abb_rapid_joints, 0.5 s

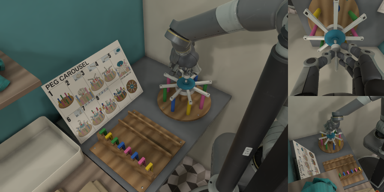R joints -81 9 -29 118 -43 57 -8, 430 320 194, 43 -13 -89, 43 90 8, 3, tips 0 -15 176, 30 22 178, 0 12 175, -30 22 178. Torso joints 679. Base. Camera -388 292 847, 68 20 -71, 24 -97 -4
MoveAbsJ [-81.5,8.7,-28.7,117.5,-43.4,56.9,-7.5], vmax, fine, tool0;
g_MoveTo 3.4;
Set_thumb [0.0,-14.6,176.4];
Set_index [30.3,22.3,177.9];
Set_middle [0.0,12.1,174.9];
Set_ring [-30.3,22.0,178.3];
Set_torso [679.0];
Set_base [0.0,0.0,0.0];

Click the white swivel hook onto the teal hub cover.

MoveAbsJ [-81.4,10.6,-28.4,117.8,-43.4,56.1,-5.2], vmax, fine, tool0;
g_MoveTo 0.0;
Set_thumb [0.0,-6.7,173.4];
Set_index [30.3,22.9,178.2];
Set_middle [0.0,2.5,170.6];
Set_ring [-30.3,22.2,178.3];
Set_base [0.1,0.0,0.0];
